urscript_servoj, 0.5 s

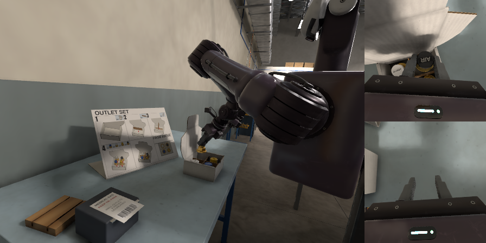R joints 121 74 -122 102 -57 8 -89, 556 -350 133, 42 24 -88, 49 -87 0, 42. L joints 116 -9 -113 92 -69 -10 11, 518 -100 129, 58 1 -81, 0 -100 -1, 35. Torso joints 739. Base. Camera -32 621 391, 69 -70 -18, -70 -71 8
servoj([2.1094, 1.2868, -2.1368, 1.7730, -0.9874, 0.1441, -1.5580]) # right
rq_move(157) # right
servoj([2.0317, -0.1603, -1.9782, 1.6018, -1.1997, -0.1738, 0.1903]) # left
rq_move(174) # left
set_torso([0.739])
set_base([0.000, 0.000, 0.0000])

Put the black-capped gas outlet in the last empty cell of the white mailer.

servoj([2.1101, 1.2885, -2.1367, 1.7751, -0.9879, 0.1430, -1.5577]) # right
servoj([1.8913, -0.2133, -2.0869, 1.5632, -1.1253, -0.3029, 0.2269]) # left
rq_move(255) # left
set_base([0.000, 0.000, 0.0001])
